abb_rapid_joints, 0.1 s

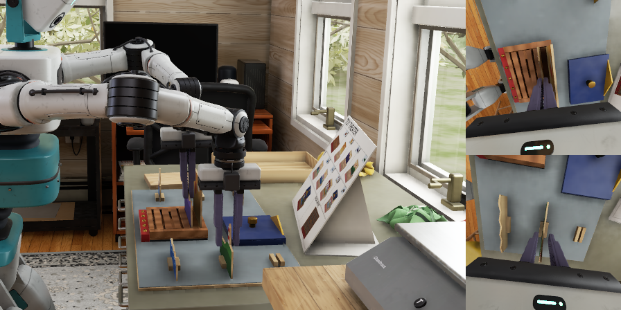R joints 100 43 -113 92 -83 75 -41, 500 -244 70, 0 -1 -100, 100 -4 0, 26. L joints 100 15 -104 93 -82 77 -16, 450 16 103, 3 -2 -100, 100 -4 3, 3. Torso joints 308. Base. Camera 215 -1630 585, 20 95 -22, 98 -20 3
T_ROB_R: MoveAbsJ [100.5,43.0,-112.5,92.1,-82.9,74.8,-40.8], vmax, fine, tool0;
T_ROB_R: g_MoveTo 25.9;
T_ROB_L: MoveAbsJ [100.2,14.8,-104.2,92.7,-81.8,76.5,-16.2], vmax, fine, tool0;
T_ROB_L: g_MoveTo 3.1;
Set_torso [308.0];
Set_base [0.0,0.0,0.0];

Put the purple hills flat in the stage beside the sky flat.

T_ROB_R: MoveAbsJ [99.9,42.9,-112.7,92.1,-83.3,74.3,-40.7], vmax, fine, tool0;
T_ROB_L: MoveAbsJ [100.0,13.8,-104.8,92.1,-82.2,76.9,-15.9], vmax, fine, tool0;
T_ROB_L: g_MoveTo 0.0;
